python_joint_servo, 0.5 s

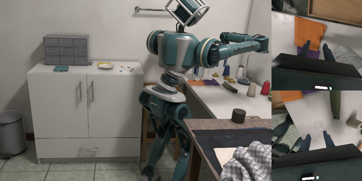R joints 104 34 -94 111 101 -90 24, 403 -104 975, 0 -1 -100, 79 -62 1, 43. L joints 91 36 -106 95 -89 75 19, 476 152 837, -1 -2 -100, 65 76 -2, 44. Torso joints 347. Base. Camera -1255 -1013 1416, 63 69 -35, 75 -66 4
right.servo_j([1.808, 0.602, -1.649, 1.932, 1.771, -1.563, 0.414])
right.gripper.move(0.043)
left.servo_j([1.591, 0.623, -1.843, 1.662, -1.561, 1.301, 0.327])
left.gripper.move(0.044)
torso.move(0.347)
base.move(0.000, 0.000, 0.000)

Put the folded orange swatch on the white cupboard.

right.servo_j([1.809, 0.602, -1.649, 1.931, 1.772, -1.563, 0.414])
left.servo_j([1.527, 0.622, -1.871, 1.622, -1.588, 1.236, 0.289])
